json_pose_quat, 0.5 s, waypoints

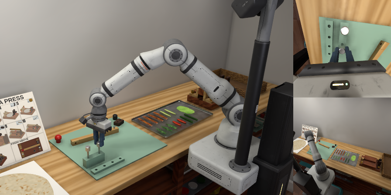R 446 481 106, 0 0 -100, 98 20 0, 20. Base. Camera -612 1223 890, 66 -64 -40, -69 -73 4
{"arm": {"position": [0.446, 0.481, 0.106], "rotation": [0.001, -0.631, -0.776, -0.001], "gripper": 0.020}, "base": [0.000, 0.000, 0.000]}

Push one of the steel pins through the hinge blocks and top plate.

{"arm": {"position": [0.448, 0.474, 0.185], "rotation": [0.006, -0.634, -0.773, 0.001], "gripper": 0.000}}
